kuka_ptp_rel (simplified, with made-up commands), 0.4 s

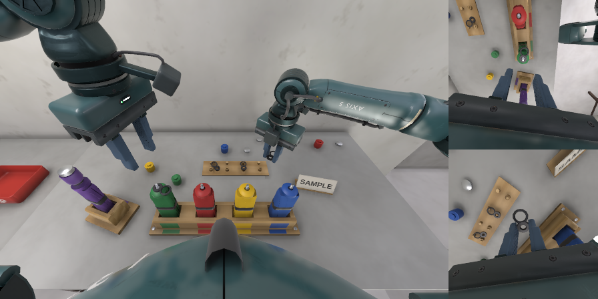R joints 88 39 -86 106 -91 93 -71, 440 -140 142, 0 0 -100, -66 -75 0, 20. L joints 115 46 -84 126 119 -99 -25, 308 149 292, 0 1 -100, -95 32 0, 38. Torso joints 348. Base. Head 0 45. Camera 110 0 498, 71 0 -71, 0 -100 0

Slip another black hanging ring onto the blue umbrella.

R: PTP_REL {A1 6.71, A2 5.22, A3 2.95, A4 14.27, A5 9.09, A6 3.69, A7 50.00}
R: GRIP(0.0)
L: PTP_REL {A1 -0.07, A2 0.01, A3 -0.05, A4 0.10, A5 -0.10, A6 0.09, A7 0.04}
SET_torso({t1 0.8})
